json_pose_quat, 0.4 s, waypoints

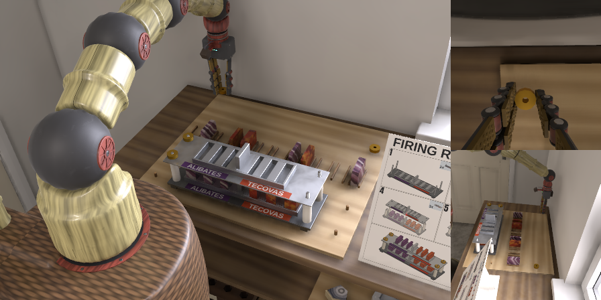R 840 168 73, 0 0 -100, 0 -100 0, 27. Base. Camera -388 -516 956, 67 38 -63, 44 -90 -8
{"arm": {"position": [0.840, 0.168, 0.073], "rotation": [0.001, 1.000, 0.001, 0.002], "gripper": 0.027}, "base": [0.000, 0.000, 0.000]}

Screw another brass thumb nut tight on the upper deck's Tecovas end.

{"arm": {"position": [0.781, 0.107, 0.120], "rotation": [0.000, 0.987, 0.161, 0.001], "gripper": 0.000}}
